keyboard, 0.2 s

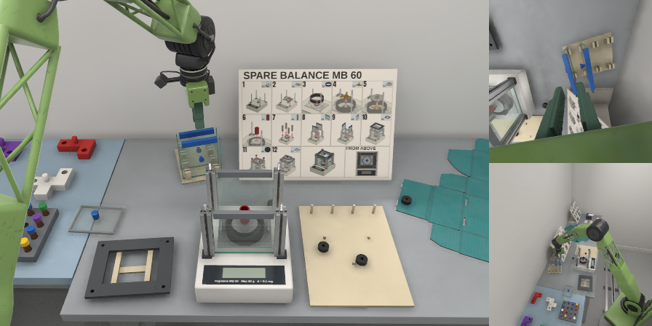R -124 634 920, 0 100 0, -24 0 97, 22. Base. Camera 814, -1 64 77, 100 1 0

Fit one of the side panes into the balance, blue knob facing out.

> f14 w2
